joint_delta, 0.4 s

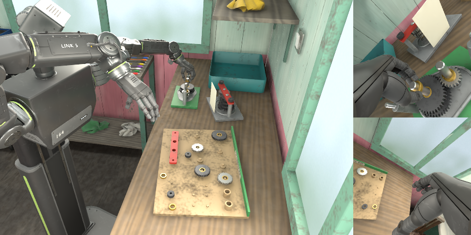R joints 152 17 -114 109 110 -69 83, 424 8 416, 0 0 -100, 100 0 0, 81, tips 13 -10 103, 18 89 104, 3 90 105, -11 90 102, -24 88 86. L joints 98 112 -111 55 125 -50 -51, 209 783 109, 0 0 -100, -94 -34 0, 19, tips 12 -23 104, 20 -54 105, 5 -55 105, -8 -36 47, -19 -35 43. Torso joints 752. Base. Camera 836 -567 883, -38 73 -57, 89 46 0

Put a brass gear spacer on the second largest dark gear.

R500500500500500500500500 L561491401476541531458485t501493498i499504499m500503499r499500500l500500500 B500500500
